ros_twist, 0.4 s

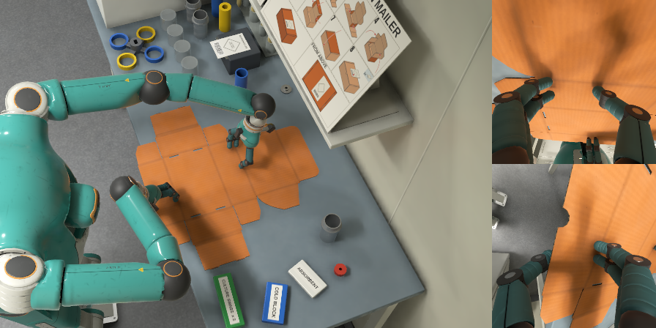R 347 90 2, 38 24 -89, 74 50 45, 59, tips 0 -39 145, 12 38 147, -12 38 147. L 582 228 21, -27 -2 -96, 22 -98 -4, 58, tips 0 37 145, 12 -40 146, -12 -38 146. Base. Camera 394 -814 1662, 11 52 -85, 99 -14 4

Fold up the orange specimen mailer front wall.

right_twist: {linear: {x: 0.019, y: 0.007, z: 0.084}, angular: {x: 0.00, y: 0.00, z: 0.00}}
right_gripper: {position: 0.059}
right_thumb: {thumb_x: 0.000, thumb_y: 0.000, thumb_z: 0.000}
right_index: {index_x: 0.000, index_y: 0.000, index_z: 0.000}
right_middle: {middle_x: 0.000, middle_y: 0.000, middle_z: 0.000}
left_twist: {linear: {x: 0.000, y: 0.000, z: 0.000}, angular: {x: 0.00, y: 0.00, z: 0.00}}
left_gripper: {position: 0.060}
left_thumb: {thumb_x: 0.000, thumb_y: 0.001, thumb_z: 0.003}
left_index: {index_x: 0.000, index_y: 0.000, index_z: 0.000}
left_middle: {middle_x: 0.000, middle_y: 0.000, middle_z: 0.000}
cmd_vel: {linear: {x: 0.000, y: 0.000}, angular: {z: 0.000}}
